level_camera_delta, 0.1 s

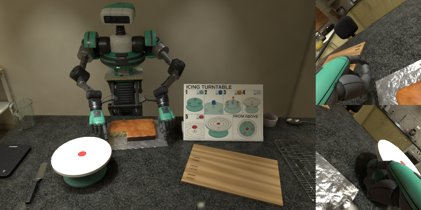R -279 725 1002, 5 98 -18, 29 -19 -94, 0, tips 32 78 94, 29 110 122, 5 40 64, -10 37 59, -22 37 54. L 32 732 1044, 4 98 -18, -24 18 95, 0, tips 33 -78 94, 28 -110 121, 6 -40 64, -10 -38 59, -22 -38 54. Base. Camera 787, 0 48 88, 100 0 0

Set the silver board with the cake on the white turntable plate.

R500532501500500500501t500500500i500500500m500500500r500500500l501500500 L499532501500500500500t500500500i500499500m500500500r500500500l500500500 B500500500
